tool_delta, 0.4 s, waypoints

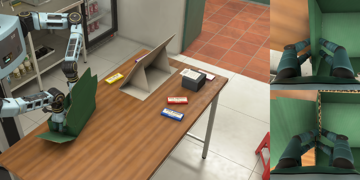R -383 1161 1177, 1 100 1, 27 -1 96, 0, tips 18 4 125, 19 17 128, -19 8 125, -19 -6 123. L -323 1157 1415, 17 98 -6, -34 0 -94, 13, tips 19 16 130, 19 -14 129, -19 -12 129, -19 19 129. Base. Camera 1984, 0 61 79, 100 0 0

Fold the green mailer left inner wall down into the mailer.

R499500504501501500500t500516487i500481493m500485492r500513493 L500499501500500500487t500479490i500527485m500527484r500477490 B500500500
